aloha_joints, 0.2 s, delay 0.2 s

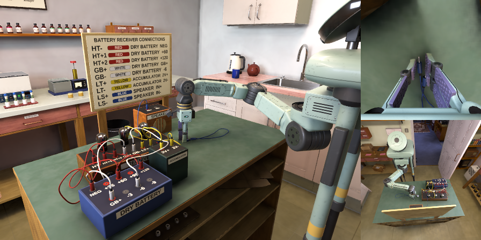R joints 34 99 -79 101 101 -98 -169, 698 155 20, 1 0 -100, 85 -52 0, 19. Torso joints 603. Base. Camera -23 864 482, 68 -65 -35, -69 -73 1
[0.587, 1.737, -1.388, 1.771, 1.768, -1.709, -2.949, 0.15, 0.603, 0.000, 0.000, 0.000]

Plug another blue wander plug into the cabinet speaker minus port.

[0.605, 1.733, -1.382, 1.786, 1.769, -1.714, -2.951, 0.15, 0.603, 0.000, 0.000, 0.000]
